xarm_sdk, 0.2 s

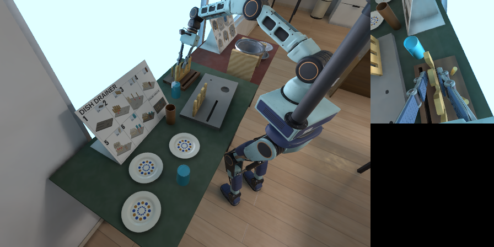R 603 299 128, -29 47 -83, 85 52 0, 27. Base. Camera -308 780 796, 55 -33 -77, -46 -89 4
arm.set_servo_cartesian([603.4, 298.9, 127.5, 179.9, -33.6, 121.5])
arm.set_gripper_position(166)
base.move(0.0, 0.0, 0.0)

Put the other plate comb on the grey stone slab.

arm.set_servo_cartesian([603.4, 298.9, 117.5, 179.7, -33.4, 121.6])
